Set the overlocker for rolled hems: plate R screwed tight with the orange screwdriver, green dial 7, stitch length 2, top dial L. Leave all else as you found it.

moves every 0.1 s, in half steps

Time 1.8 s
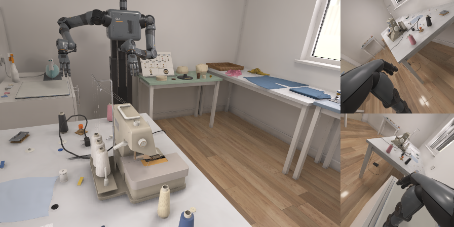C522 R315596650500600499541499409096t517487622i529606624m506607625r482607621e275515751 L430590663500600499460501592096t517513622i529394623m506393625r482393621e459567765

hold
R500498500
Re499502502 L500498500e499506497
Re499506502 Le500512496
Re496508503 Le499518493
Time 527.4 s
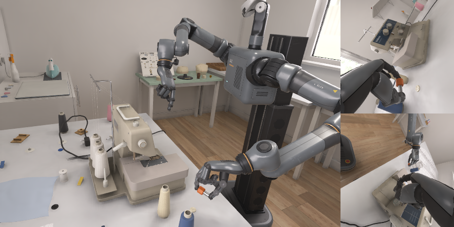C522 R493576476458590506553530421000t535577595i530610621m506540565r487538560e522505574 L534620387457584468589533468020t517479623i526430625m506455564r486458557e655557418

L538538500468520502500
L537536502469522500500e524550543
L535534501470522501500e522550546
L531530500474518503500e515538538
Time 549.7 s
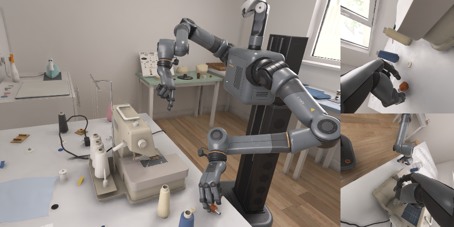C522 R493576476458590506553530420000t535577595i530610621m506540565r487538560e522505574 L544634387529587460563513576020t517479623i526428624m506456574r487460566e633575412

L500516500t500495499i500505499m500500499r500500499
L500510500t499500500i500501500m500500501r500501500
L499506502t500496500i500504500m500500499r500501499
Lt500501501i500499501m500500501r500500501
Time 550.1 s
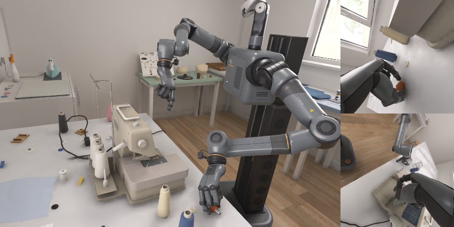C522 R493576476458590506553530421000t535577595i530610621m506540565r487538560e522505574 L544637387529587460563514576017t516477623i526431625m506456574r487460566e633576413

Lt501497500i500503500m500500499r500499500
Lt501502500i500498500m500500501r500500501
hold
Lt501503500
Lt501499500i500502500
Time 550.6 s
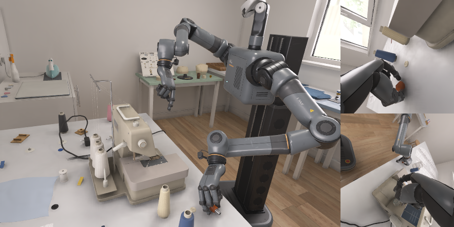C522 R493576476458590506553530420000t535577595i530610621m506540565r487538560e522505574 L544637387529587461563513576017t516476623i526430625m506456575r487460567e633576413

L502502501t501496500i500504500
L502504501i500504500
Li500504500
Lt501497500i500504500
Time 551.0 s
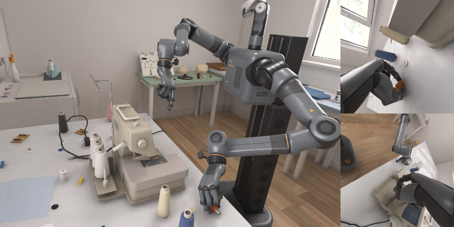C522 R493576477458590506553530420000t535577595i530610621m506540565r487538560e522505574 L544637387529587461563513576012t516474623i525435625m506456575r487460567e633576413

Li499504500
Lt501497500i499504500
Lt501496500i499505500
Lt501501500i500503500
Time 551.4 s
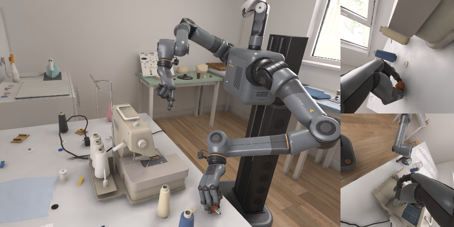C522 R493576477458590506553530420000t535577595i530610621m506540565r487538560e522505574 L544637387529587460563514576008t516472623i525438625m506456575r487460567e633576413

Lt502493498i500508497m500500499r500500499
Lt503483495i499517493m500500497r500500497
Lt503475492i498522490
Lm500500497r500500497
